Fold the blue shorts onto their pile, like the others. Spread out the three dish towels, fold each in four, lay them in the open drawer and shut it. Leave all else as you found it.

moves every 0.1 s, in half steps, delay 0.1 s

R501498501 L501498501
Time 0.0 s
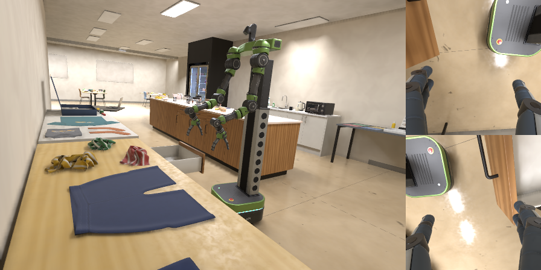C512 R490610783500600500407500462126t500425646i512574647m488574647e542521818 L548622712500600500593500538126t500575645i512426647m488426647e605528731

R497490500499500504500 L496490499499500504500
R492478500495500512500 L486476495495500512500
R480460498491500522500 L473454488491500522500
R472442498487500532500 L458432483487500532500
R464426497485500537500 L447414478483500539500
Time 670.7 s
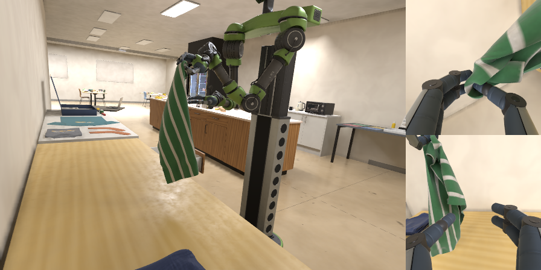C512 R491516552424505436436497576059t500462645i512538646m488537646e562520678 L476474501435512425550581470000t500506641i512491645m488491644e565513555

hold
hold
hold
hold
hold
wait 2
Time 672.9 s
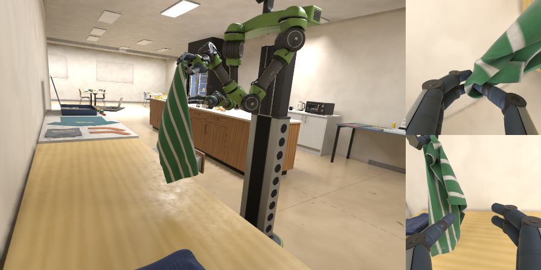C512 R491516552424505436436497576059t500462645i512538646m488537646e561520678 L476474501435512425550581470000t500506641i512491645m488491644e565513555

R509510454
R510512439497498503500
R511514426497498503500
R511516423497498503500
R512516422497496503500
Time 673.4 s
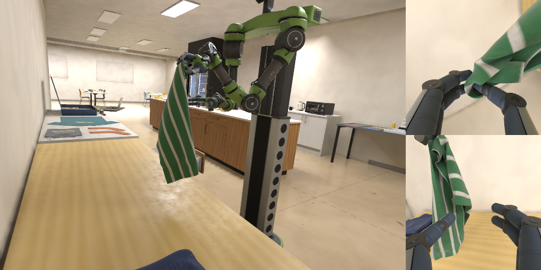C512 R492518544424504435435497576059t500462645i512538646m488537646e557522672 L476474501435512425550581470000t500506641i512491645m488491644e565513555

R512516422
R514516423497496503500
R512514424
R511512434497498503500
R509510449
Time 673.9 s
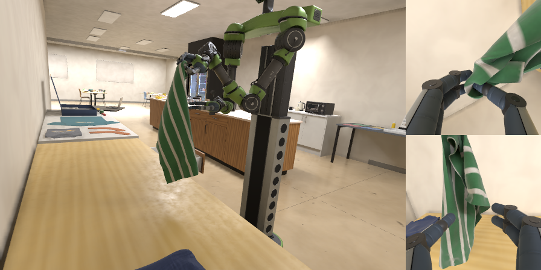C512 R493522528425501434434497575059t500462645i512538646m488537646e551524660 L476474501435512425550581470000t500506641i512491645m488491644e565513555

R507506469499498501500
hold
hold
R503498500
hold
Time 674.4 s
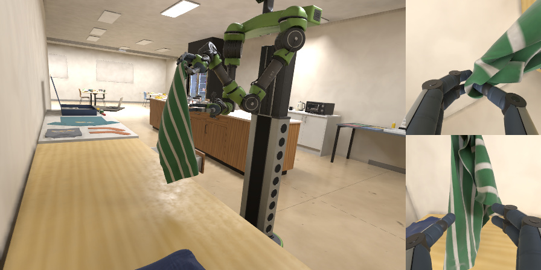C512 R494523521426500433433497574059t500462645i512538646m488537646e549524655 L476474501435512425550581470000t500506641i512491645m488491644e565513555

hold
R503504508505500507500 L501492501499502501500
R504508517509500514500t500499500i500501500m500501500 L501484501497506503500
R507516531515498522500 L503472503496510504500
R507520542520496529500m500502500 L504462504496514504500
R509526549521494536500t500499500m500501500 L504456504495516506500
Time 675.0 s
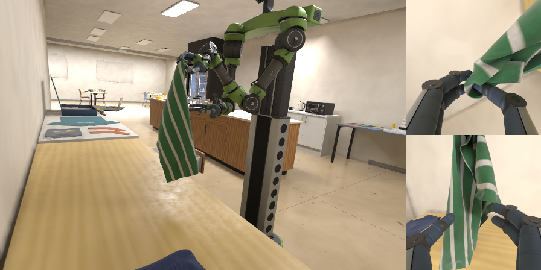C512 R495525524426498433433488573060t500461645i512538646m488538646e550524658 L475472501433511427548582468000t500506641i512491645m488491644e565513555

R508530553523494540500i500501500m500501500 L503452506495516506500
R507532555522492542500t500499500 L502450507493518507500
R504534555520492540500t500499500i500501500m500501500 L502448510493518507500
R498538555517490540500t500499500 L502446513493518507500
R490540553516488542500t500499500i500501500m500501500 L501444514493518507500
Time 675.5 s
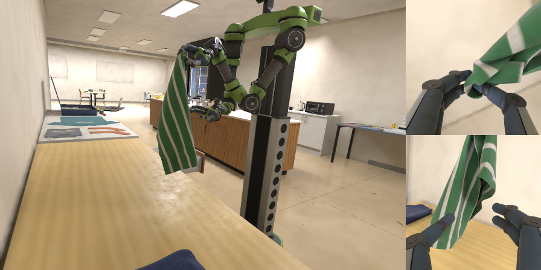C512 R496531534431490428437460566062t500460645i512539646m488539646e554523667 L475463503424505435540582460000t500506641i512491645m488491644e564512554

R482542552512488543500t500499500m500501500 L499444518493520507500
R475544551509488543500t500499500i500502500m500502500 L498444520493520507500
R472544548505488545500t500499500i500501500m500501500 L498442523493522507500
R471544549503488547500t500499500i500501500m500501500 L498442526493522507500
R471544549501490547500t500499500 L497442527493522507500
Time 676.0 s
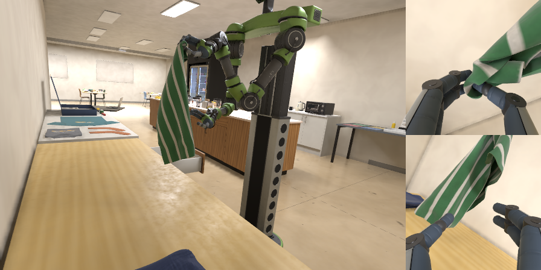C512 R492538543441479422445440558064t500459645i512540646m488540646e558522669 L475453506417499444531582452000t500506641i512491645m488491644e562511553

R470544548498494547500t500499500i500501500m500501500 L497444530493520507500
R469542542495496547500t500499500 L497442530493520507500
R466540537495500547500t500499500i500501500m500501500 L497444533493520507500
R460534529494502548500t500499500i500501500m500501500 L496446534493520507500
R454530520495504547500t500499500 L494448536493518507500
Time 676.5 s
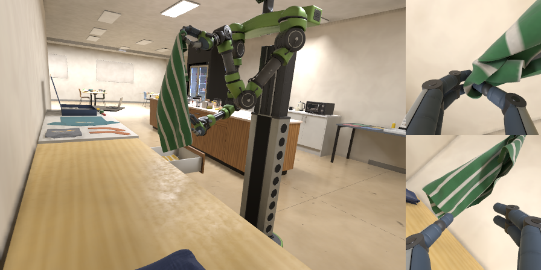C512 R486547552454462420463426556066t500458645i512541646m488541646e560523665 L473442512410493457520581445000t500506641i512491645m488491644e557508552

R447524514493508546500i500501500m500501500 L494450536493518507500
R445522509493510546500t500499500i500501500m500501500 L494452536493518507500
R447522508493512546500 L496452537495516509500
R449520508496514545500t500499500i500501500m500501500 L495454538496516507500
R451520506498518544500 L495456538495516506500
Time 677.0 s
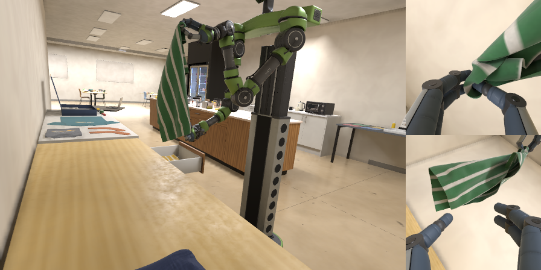C512 R476552555465446424490421561068t500457645i512542646m488542646e552524655 L472432519406487468509579440000t500506641i512491645m488491644e553505552

R454518506499518543500 L496458537495516506500
R461516505500518535500 L496464531496514504500
R470512503501514528500 L498470526496510504500
R482506502501510517500
R493502502 L502490510
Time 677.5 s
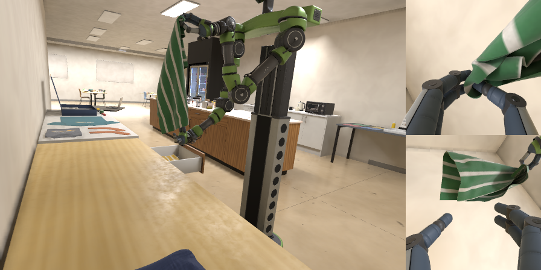C512 R467556556473436428519423561069t500456645i512542646m488542646e540524646 L470424526404483478500578437000t500506641i512491645m488491644e549502553

hold
hold
hold
hold
hold
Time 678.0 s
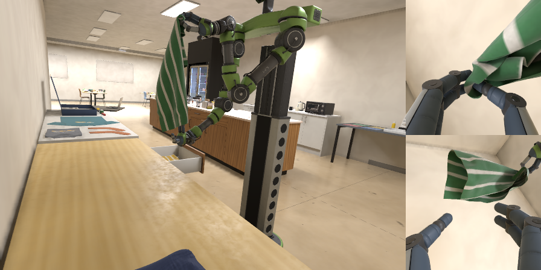C512 R466556556474436428522423560069t500456645i512542646m488542646e540524646 L470423527404482479500577437000t500506641i512491645m488491644e548502553

hold
hold
hold
R503498500
hold
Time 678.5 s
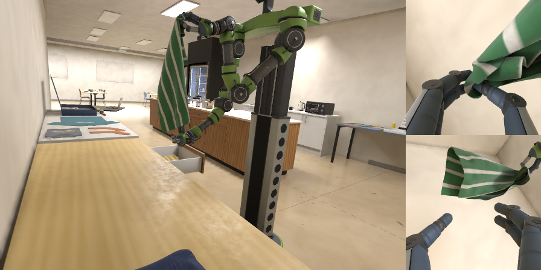C512 R466556556473436428522423560069t500456645i512542646m488542646e540524646 L470423527404482479500577437000t500506641i512491645m488491644e548502553

hold
hold
hold
hold
hold
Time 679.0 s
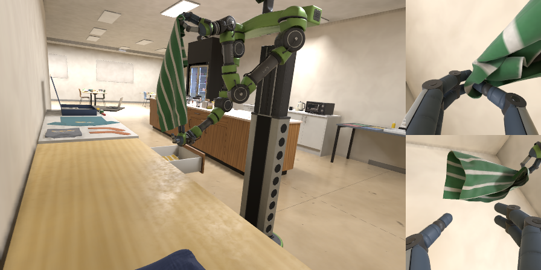C512 R466556556473436428522423560069t500456645i512542646m488542646e539524646 L470423527404482479500577437000t500506641i512491645m488491644e548502553

hold
hold
hold
hold
hold
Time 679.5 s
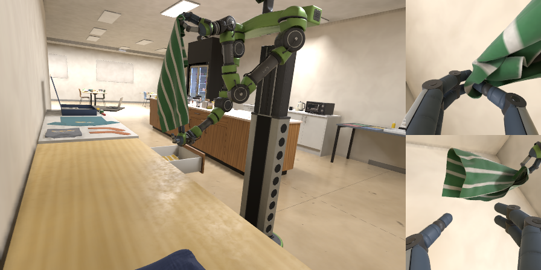C512 R466556556473436428522423560069t500456645i512542646m488542646e539524646 L470423527404482479500577437000t500506641i512491645m488491644e548502553

hold
hold
hold
hold
hold
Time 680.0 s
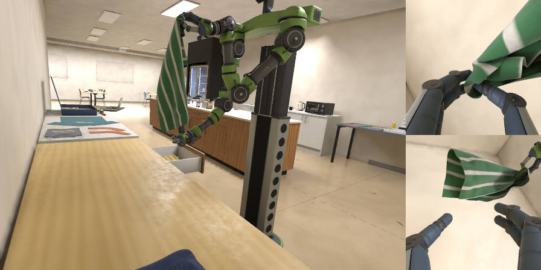C512 R466556556473436428522423560069t500456645i512542646m488542646e539524646 L470423527404482479500577437000t500506641i512491645m488491644e548502553

hold
hold
hold
hold
hold
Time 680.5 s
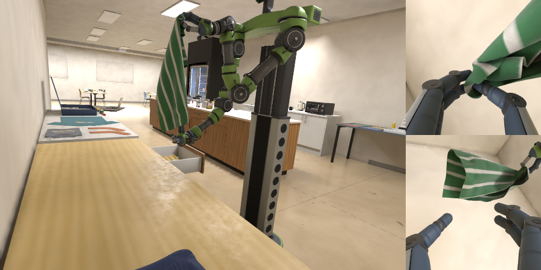C512 R466556556473436428522423560069t500456645i512542646m488542646e539524646 L470423527404482479500577437000t500506641i512491645m488491644e548502553

hold
hold
hold
hold
hold
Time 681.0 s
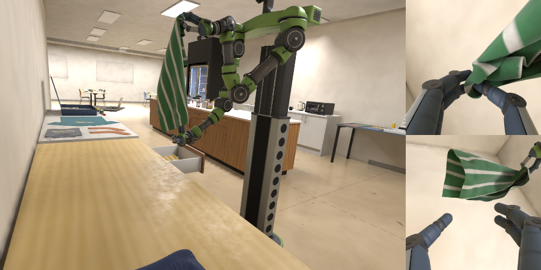C512 R466556556473436428522423560069t500456645i512542646m488542646e539524646 L470423527404482479500577437000t500506641i512491645m488491644e548502553

hold
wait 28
R500498489499500501500
R498496476
R494494454497500503500
R490494440
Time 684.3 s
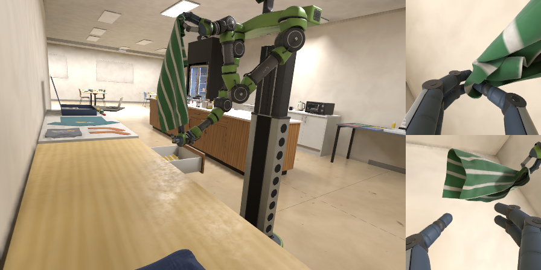C512 R465556553474435428522424561069t500456645i512542646m488542646e537523644 L470423527404482479500577437000t500506641i512491645m488491644e548502553

R488494427496500502500
R487494426
R490494434497500500500
R492494449
R496496469499500501500
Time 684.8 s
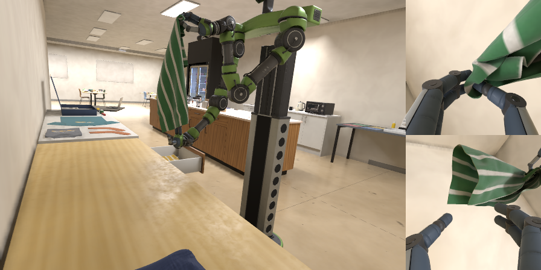C512 R463555540474433430523425563069t500456645i512542646m488542646e528520633 L470423527404482479500577437000t500506641i512491645m488491644e548502553

hold
hold
R503498500 L504498501
R503498500
hold
hold
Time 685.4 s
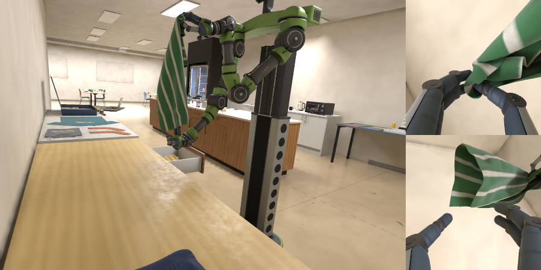C512 R462555538475433430523426563069t500456645i512542646m488542646e526519631 L470423527404482479500577437000t500506641i512491645m488491644e548502553

hold
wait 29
R495484490500490497500t500501500i500499500m500499500
R491468481500482494500
R485454472498474493500t500506500i500496500m500496500
R483450471497472492500t500503500
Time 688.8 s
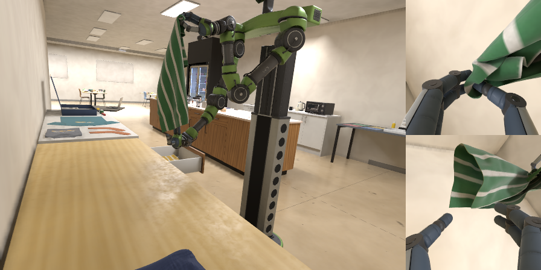C512 R462553537476433429520426564068t500457645i512542646m488542646e525519631 L470423527404482479500577437000t500506641i512491645m488491644e548502553

R483452471497472492500t500508499i500494500m500494500
R486452474498474490500t500501500i500498500m500498500
R491454478500476492500t500504500i500497500m500497500
R495456482498478493500t500499500i500500501m500500501
R498458487500482494500t500499500
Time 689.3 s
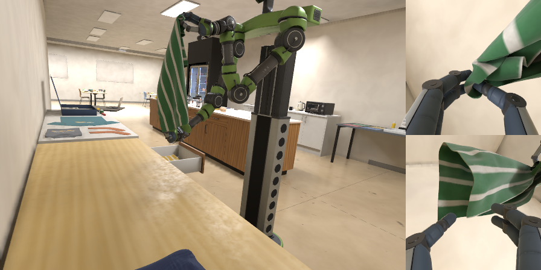C512 R458543531486433427502426567056t500463645i512536646m488536646e520517629 L470423527404482479500577437000t500506641i512491645m488491644e548502553

R497460492498488496500t500499500
R498464496500492497500i500499500m500499500
R500464500t500501500
R503464500
R503466503
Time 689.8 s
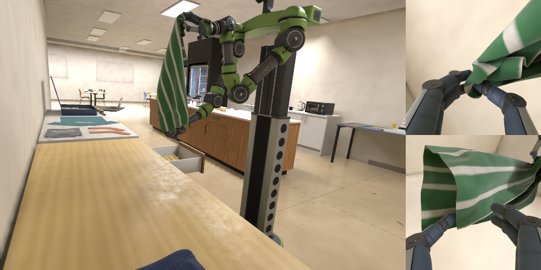C512 R457537529490433426495426568057t500463645i512537647m488537647e520517629 L470423527404482479500577437000t500506641i512491645m488491644e548502553

R504476501
hold
hold
hold
R501498501
